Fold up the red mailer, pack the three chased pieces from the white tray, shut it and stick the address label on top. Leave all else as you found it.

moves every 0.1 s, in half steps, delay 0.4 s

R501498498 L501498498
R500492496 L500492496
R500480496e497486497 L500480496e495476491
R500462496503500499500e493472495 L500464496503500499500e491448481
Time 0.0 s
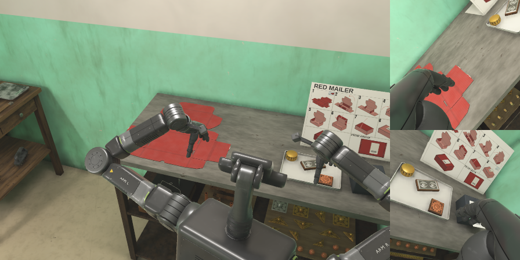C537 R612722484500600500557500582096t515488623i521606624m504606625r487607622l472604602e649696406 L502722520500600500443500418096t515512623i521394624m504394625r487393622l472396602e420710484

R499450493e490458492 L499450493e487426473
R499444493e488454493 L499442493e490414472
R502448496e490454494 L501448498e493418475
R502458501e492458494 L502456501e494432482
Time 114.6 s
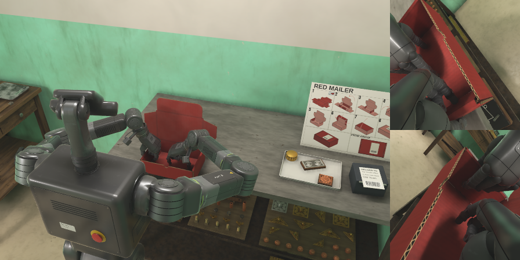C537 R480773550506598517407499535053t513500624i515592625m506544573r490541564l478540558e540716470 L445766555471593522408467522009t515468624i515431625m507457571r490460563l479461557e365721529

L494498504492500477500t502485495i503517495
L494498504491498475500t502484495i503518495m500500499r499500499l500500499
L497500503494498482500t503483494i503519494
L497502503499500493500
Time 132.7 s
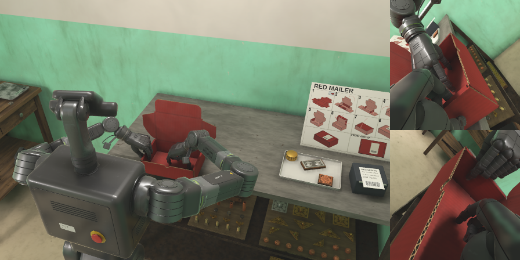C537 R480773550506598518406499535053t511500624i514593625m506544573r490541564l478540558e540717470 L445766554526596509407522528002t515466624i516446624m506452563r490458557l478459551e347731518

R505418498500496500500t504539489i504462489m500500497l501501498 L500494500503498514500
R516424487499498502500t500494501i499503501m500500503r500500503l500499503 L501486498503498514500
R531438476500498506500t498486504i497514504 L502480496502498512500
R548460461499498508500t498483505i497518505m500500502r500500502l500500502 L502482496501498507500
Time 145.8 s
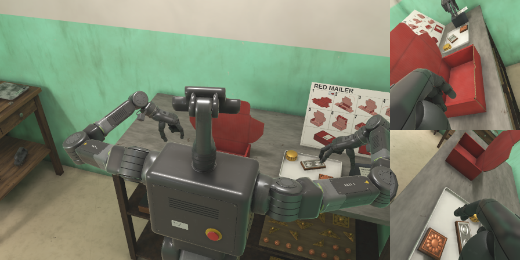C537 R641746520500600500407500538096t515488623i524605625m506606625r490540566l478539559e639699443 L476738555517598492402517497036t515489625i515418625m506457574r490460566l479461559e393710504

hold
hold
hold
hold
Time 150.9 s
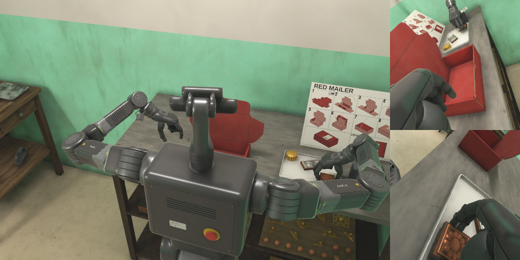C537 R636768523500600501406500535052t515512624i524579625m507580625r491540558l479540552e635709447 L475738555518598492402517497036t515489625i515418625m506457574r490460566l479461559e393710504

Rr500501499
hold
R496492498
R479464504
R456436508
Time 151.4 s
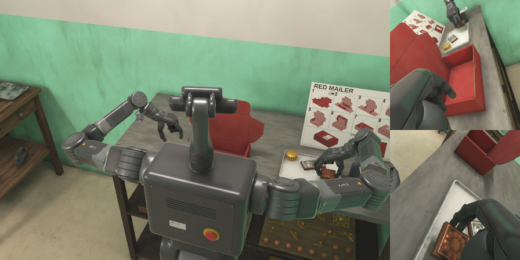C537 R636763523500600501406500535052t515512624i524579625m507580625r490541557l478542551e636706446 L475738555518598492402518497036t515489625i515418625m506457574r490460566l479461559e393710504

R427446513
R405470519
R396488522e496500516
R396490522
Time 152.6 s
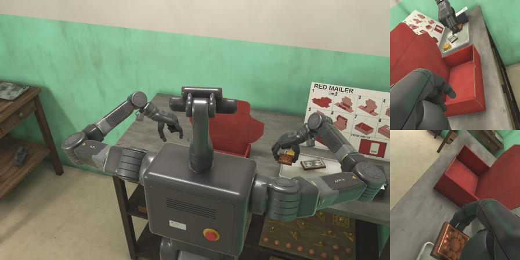C537 R590751534501600500406500535052t515512624i524579625m507579625r490542556l478542551e634706453 L475738555518598492402518497036t515489625i515418625m506457574r490460566l479461559e393710504

R398496521
R397496520e453496556
R397496520
R399496519
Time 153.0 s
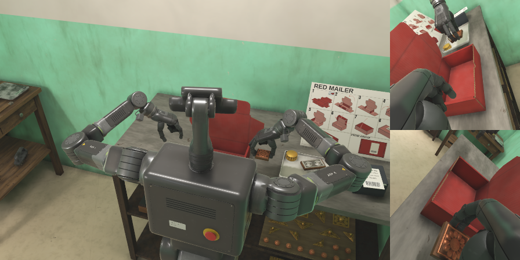C537 R567749540501600500406500535052t515512624i524579625m507579625r490542556l478542551e627706464 L475738555518598492402518497036t515489625i515418625m506457574r490460566l479461559e393710504

R397498518500502500500t503527495r500501499
R397496520
R397498520e427494550
R402506518e426496543
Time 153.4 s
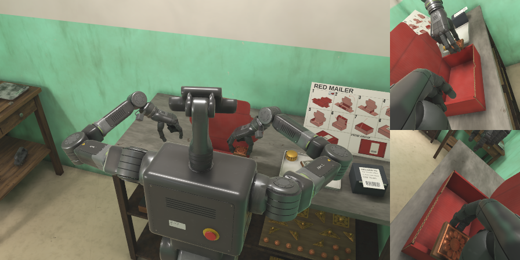C537 R544749545501600500406501535052t515512624i524579625m507579625r490542556l478542551e617706477 L475738555518598492402518497036t515489625i515418625m506457574r490460566l479461559e393710504

R420534515e437514528
R444566509e448532515
R474590505e468548500
R494592500e480550492
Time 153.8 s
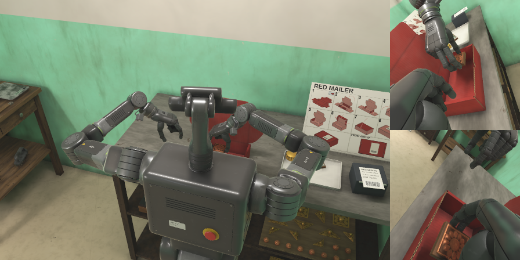C537 R522749550501600500406501535052t515512625i524579625m507579625r490543556l478542551e602705489 L475738555518598492402518497036t515489625i515418625m506457574r490460566l479461559e393710504

R503566497e490534492
R503532497
R501514498
R501512498
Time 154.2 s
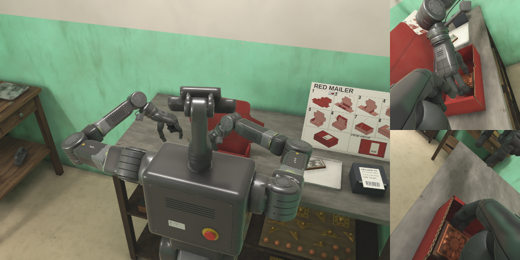C537 R511764552501600500406501535052t516512625i524579625m507579625r490543556l478542551e591711493 L475738555518598492402518497036t515489625i515418625m506457574r490460566l479461559e393710504

hold
R503502497
hold
R503502497500500500500
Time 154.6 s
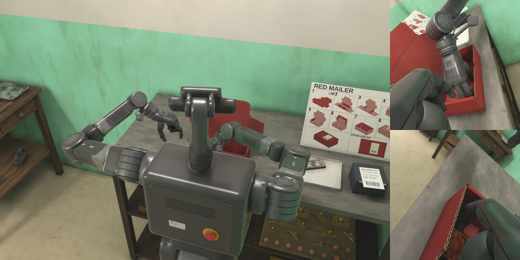C537 R511772552501600500406501535052t516512625i524579625m507579625r490543556l478542551e589716491 L475738555518598492402518497036t515489625i515418625m506457574r490460566l479461559e393710504

Rt501521497i499489499m499490498
Rt500507500i500496500m500496500
Rt500499500i500501500m500501500
Rt500499500
Rt500499500i500503500m500502500
Rt500499500i500503500m500503500
Rt500497500i500505500m500505500
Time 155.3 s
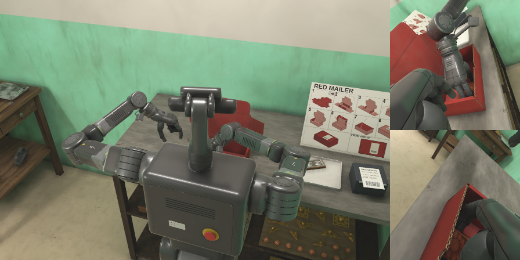C537 R511772552500600500406500535054t515510625i524579626m507579625r490543556l478542551e589717491 L475738555518598492402518497036t515489625i515418625m506457574r490460566l479461559e393710504

Rt500496500i500506500m500506500
Ri500506500
hold
Rt500498500m500503501
Rt500501500i499500500m500500501r500497510l501497508
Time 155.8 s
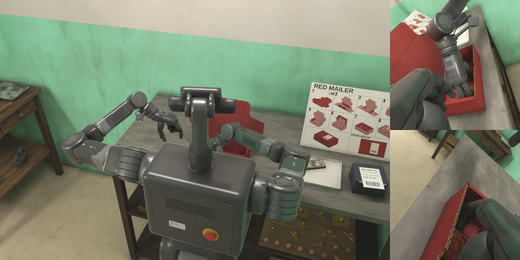C537 R511773552500600500406500535059t515508625i524582625m507583625r490543556l478542551e589717491 L475738555518598492402518497036t515489625i515418625m506457574r490460566l479461559e393710504

R502494496t500507500i500496500m500497500
R502454496t500514500i499492500m500494500r500499505l500499504
R506408496t501519499i500490500m500491499r500501498l500501498
R525390493500504500500t500497500i500503500m500503500r500500502l500500501
R547402485500508500500r500500502l500500502e548448494
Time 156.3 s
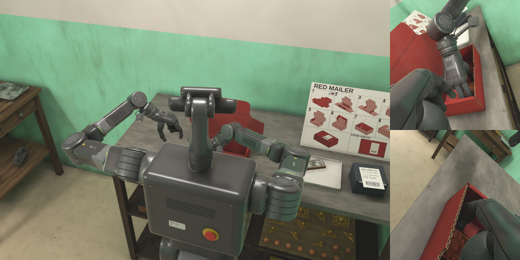C537 R511773552500600500406500535066t515505625i524586625m507585625r490542557l479541552e589717491 L475738555518598492402518497036t515489625i515418625m506457574r490460566l479461559e393710504

R577436480500516500500l500500502e569462474
R602470477500524500500r500500501l500500501e586480455
R614492476497530501500e586494443
R614496476497530501500r500500501e580496438
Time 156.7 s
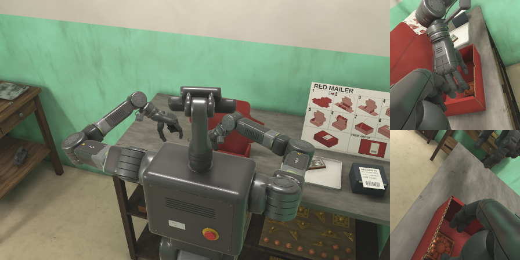C537 R513757552500600501407500536043t516520624i523578625m507579625r490540562l479540556e594710492 L474738555518598492402518497036t515489625i515418625m506457574r490460566l479461559e393710504

R614496476500528500500e576494432
R612500475500528500500e568494430
R613500477500530500500
R614500480498530499500
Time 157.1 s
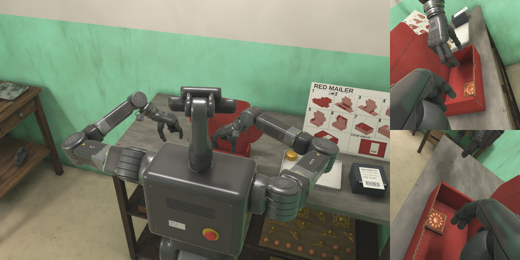C537 R530749548500600501413500549061t515509625i524585625m507585625r490540565l478539559e611705483 L475738555518598492402518497036t515489625i515418625m506457574r490460566l479461559e393710504

R616506487498530499500
R614510497500528500500
R614514508500528500500
R614518512500530500500e520494461
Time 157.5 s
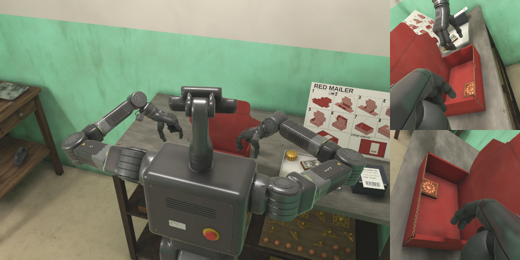C537 R558749542500600501428499569062t515508625i524585625m507585625r490540566l478539559e626703467 L475738555518598492402518497036t515489625i515418625m506457574r490460566l479461559e393710504

R613520514501530498500
R613518514501530498500
R613516514500530500500
R613520514500530500500
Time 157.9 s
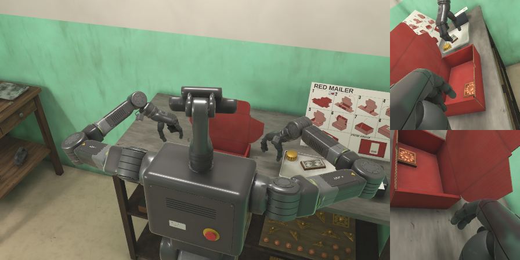C537 R583751541500600500445500583062t515508625i524585625m507585625r490540566l478539559e634703453 L475738555518598492402518497036t515489625i515418625m506457574r490460566l479461559e393710504

R612518516501528498500
R605516513501526498500
R562510506501516498500e500496500
R521502502
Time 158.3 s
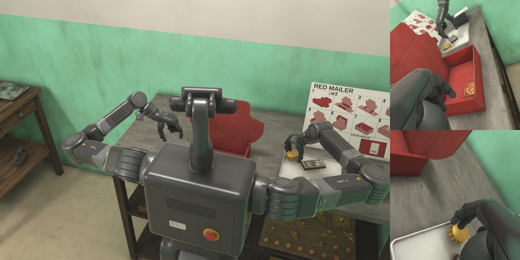C537 R607755545500600500465500594062t515508625i524585625m507585625r490540566l478539559e637703447 L475738555518598492402518497036t515489625i515418625m506457574r490460566l479461559e393710504

R500496500
R496498498500500500500
hold
R499500497
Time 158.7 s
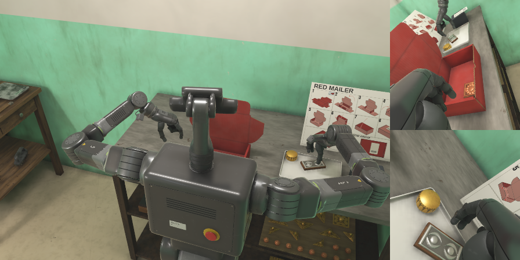C537 R628759547500600500482500598062t515508625i524585625m507585625r490540566l478539559e637704446 L475738555518598492402517497036t515489625i515418625m506457574r490460566l479461559e393710504

R498510499500502500500
R495522502500504500500
R494528504500504500500
R495528502
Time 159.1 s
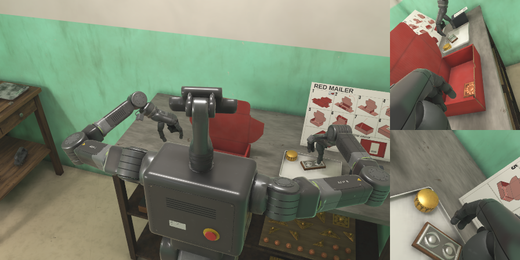C537 R628759548500600500483500598062t515508625i524585625m507585625r490540566l478539559e637703447 L475738555518598492402518497036t515489625i515418625m506457574r490460566l479461559e393710504

R498522499500502500500
R499516497
R500512500
R498512499
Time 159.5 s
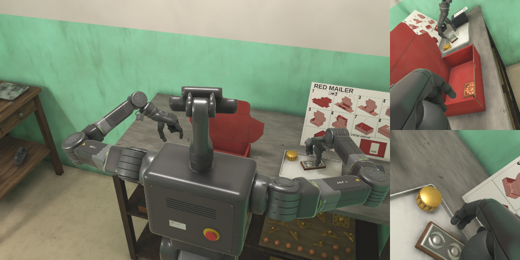C537 R627764548500600500485500599062t515508625i524585625m507585625r490540566l478539559e636705448 L475738555518598492402518497036t515489625i515418625m506457574r490460566l479461559e393710504

R499512497
R502514496
R501514498
R501512498
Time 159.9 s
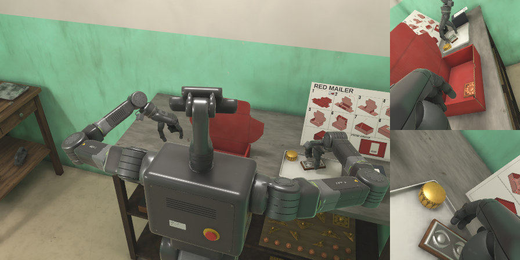C537 R627768549500600500485500599062t515508625i524585625m507585625r490540566l478539559e635707448 L475738555518598492402518497036t515489625i515418625m506457574r490460566l479461559e393710504

hold
R499500497
Rm500501500
Rt500499500
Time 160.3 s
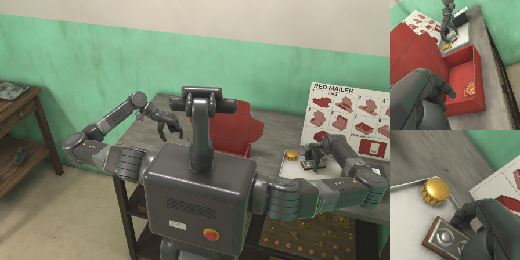C537 R627771548500600500485500599062t515508625i524585625m507585625r490540566l478539559e635709449 L475738555518598492402518497036t515489625i515418625m506457574r490460566l479461559e393710504

Rt500502500i500497500m500497501
Rt500507500i500491500m500492501
Rt500511500i500488500m500488500
R501500498t500511500i500489500m500488500
Rt500498500i500501500m500494500
Rt500508499i500497499m500497499r500500499
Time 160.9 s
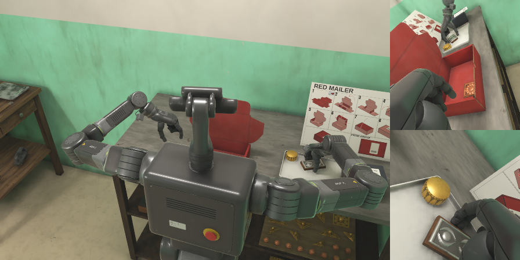C537 R627772549500600500485500599060t515509625i524584625m507585625r490540566l478539559e635709449 L475738555518598492402518497036t515489625i515418625m506457574r490460566l479461559e393710504

Rt501519496i499492498m499493497r500500497l501500498
Rt502529494i499487498m499489496
Rt502526495r500500497l501501497
Rt502527494i499486498m500486497r500500497
Rl500500498
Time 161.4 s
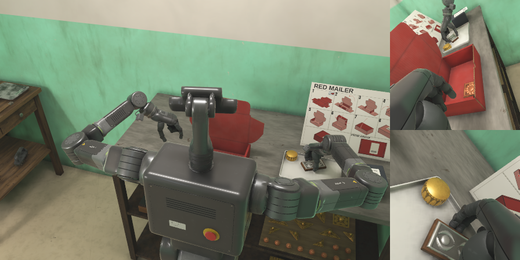C537 R627772549500600500485500599049t515512625i524577625m507577626r490540566l478539559e635709449 L475738555518598492402518497036t515489625i515418625m506457574r490460566l479461559e393710504

Rr500500497l500500498
hold
R499492497r500500497l500501498
R499480497
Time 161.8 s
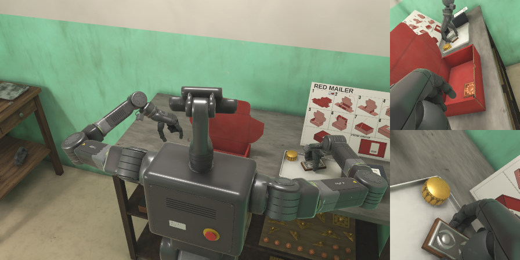C537 R627772548500600500485500599046t515515624i524576625m506577625r490540562l479540556e635709449 L475738555518598492402518497036t515489625i515418625m506457574r490460566l479461559e393710504

R500456500i498486497r500501498l500501498
R500440500
R501456498
Rm499487496r499501499l500501499
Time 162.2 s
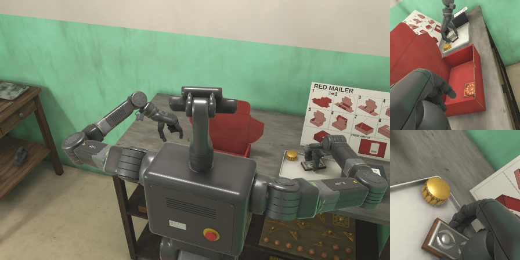C537 R627772548500600500485500599046t515515624i524576625m507577626r490540559l479540553e635709449 L475738555518598492402518497036t515489625i515418625m506457574r490460566l479461559e393710504

hold
hold
Rr500501499
R494492498
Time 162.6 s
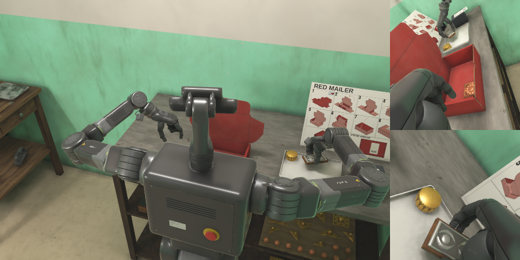C537 R627763548500600500486500599046t515515624i523576625m507577626r491541557l479541552e636706448 L475738555518598492402518497036t515489625i515418625m506457574r490460566l479461559e393710504

R478462495500494500500
R456434491500486500500e508472497
R428444486502476501500e506478496
R405470483500468500500e500490506
R395484483500464500500
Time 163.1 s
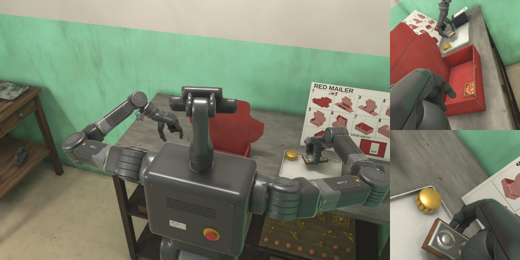C537 R626762548500600500485500599046t515515624i523576625m506576625r490542556l478542551e636705448 L475738555518598492402517497036t515489625i515418625m506457574r490460566l479461559e393710504

R395486483500464500500
R395488481499466502500
R395488481499466502500
R397486483500466500500
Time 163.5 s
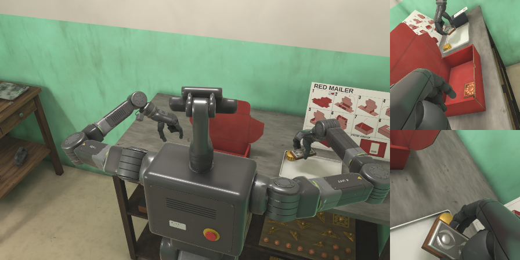C537 R609752546500600500466500594046t515515624i523576625m506576625r490542556l478542551e637701448 L475738555518598492402518497036t515489625i515418625m506457574r490460566l479461559e393710504

R396486485500464500500e479502541
R396488494500464500500e472500551
R394492506499464502500t500527494r500501500e461504564
R398496521499466502500e451504571
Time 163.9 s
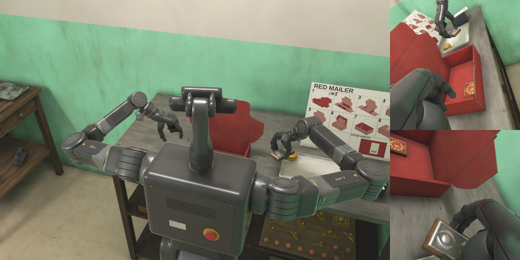C537 R586750542500600500443500582046t515515624i523576625m506576625r490542556l478542551e635703452 L475738555518598492402518497036t515489625i515418625m506457574r490460566l479461559e393710504

R402496533500466500500
R405496541500466500500
R408504540502466501500
R425532530502472501500
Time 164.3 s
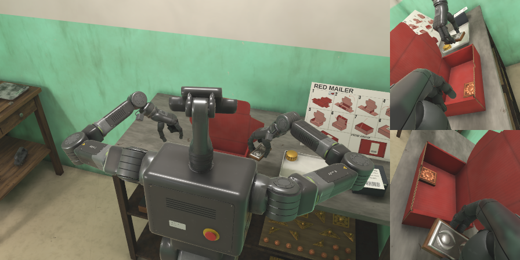C537 R563748543500600500423500563046t515515624i523576625m506576625r490543556l478542551e629703463 L475738555518598492402518497036t515489625i515418625m506457574r490460566l479461559e393710504

R449566520502482501500
R475590509502492501500
R496594500e479544498
R503564497t503527494e492528494
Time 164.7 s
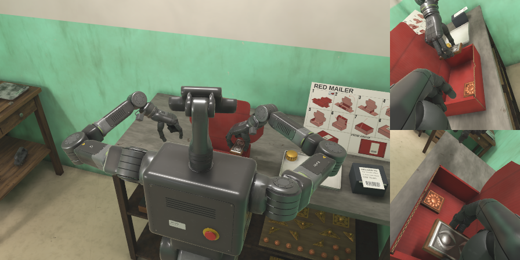C537 R543750552500600500409500542046t514515624i523576625m506577625r490543556l478542551e613705481 L475738555518598492402518497036t515489625i515418625m506457574r490460566l479461559e393710504

R502532496e494514500
R499514497
R501512498
hold
